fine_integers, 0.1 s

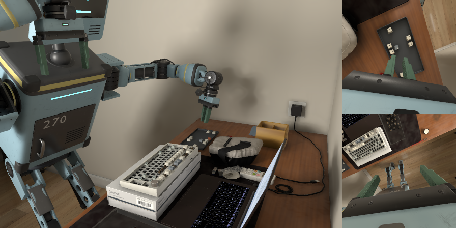R 400 -149 1216, 1 0 -100, 0 -100 0, 110. L 403 563 860, -9 -24 -97, -91 42 -2, 20. Base. Camera 1073 -561 1319, -59 75 -31, 79 61 -2
40010,-14915,121590,-31387,-3,-130,11000,40269,56271,85997,15704,-24708,2284,2000,0,0,0

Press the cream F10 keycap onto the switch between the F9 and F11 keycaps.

40007,-14913,121590,-31393,-3,-126,11000,38314,61467,83291,17675,-23303,2747,2000,4,-5,-2
